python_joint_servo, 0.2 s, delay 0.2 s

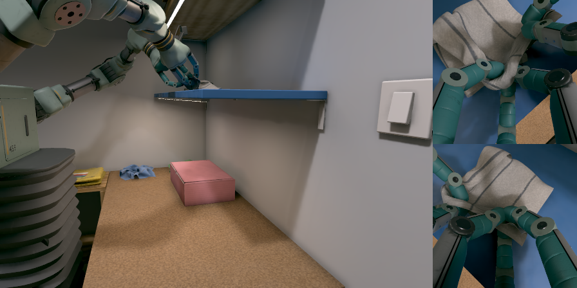R joints 131 20 -106 88 -87 48 -45, 602 54 447, 58 57 -58, 40 -82 -41, 0, tips 0 -7 148, 6 2 149, -9 5 149. L joints 119 40 -82 97 -109 85 -57, 577 117 436, 58 -42 -70, -22 -91 36, 1, tips 0 9 144, 10 -3 144, -6 1 142. Torso joints 289. Base. Camera 470 -852 385, 23 96 -17, 97 -23 1
right.servo_j([2.286, 0.355, -1.848, 1.531, -1.519, 0.839, -0.779])
right.gripper.move(0.000)
right.move_thumb(0.000, -0.007, 0.148)
right.move_index(0.006, 0.002, 0.149)
right.move_middle(-0.009, 0.005, 0.149)
left.servo_j([2.083, 0.697, -1.434, 1.690, -1.897, 1.483, -0.995])
left.gripper.move(0.001)
left.move_thumb(0.000, 0.009, 0.144)
left.move_index(0.010, -0.003, 0.144)
left.move_middle(-0.006, 0.001, 0.142)
torso.move(0.289)
base.move(0.000, 0.000, 0.000)

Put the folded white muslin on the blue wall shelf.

right.servo_j([2.283, 0.351, -1.847, 1.516, -1.516, 0.843, -0.792])
right.gripper.move(0.037)
right.move_thumb(0.000, 0.020, 0.130)
right.move_index(-0.026, -0.016, 0.120)
right.move_middle(0.026, -0.015, 0.120)
left.servo_j([2.086, 0.688, -1.434, 1.679, -1.897, 1.486, -0.996])
left.gripper.move(0.012)
left.move_thumb(0.000, 0.017, 0.146)
left.move_index(0.014, -0.008, 0.146)
left.move_middle(-0.014, -0.007, 0.146)
